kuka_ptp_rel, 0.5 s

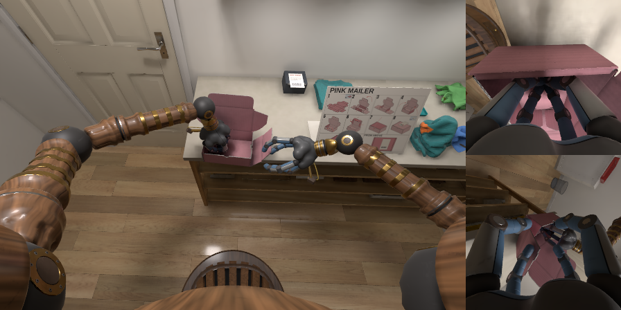R joints 84 56 -112 111 101 -51 -47, 545 -154 942, 12 82 -56, 41 47 78, 72, tips 0 -45 179, 46 0 179, 0 46 179, -44 0 179. L joints 36 62 -102 92 64 -70 -82, 662 53 841, 5 -17 -98, 80 60 -7, 0, tips 0 10 178, 7 -2 178, -3 -10 179, -10 1 180. Torso joints 448. Base. Head 0 58. Camera 102 -1 1678, 53 0 -85, 0 -100 0

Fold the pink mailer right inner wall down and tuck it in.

R: PTP_REL {A1 1.38, A2 -4.05, A3 -0.33, A4 0.23, A5 -2.98, A6 0.29, A7 -29.98}
R: GRIP(71.3)
R: SET_ring({ring_x -1.2, ring_y -0.4, ring_z 0.0})
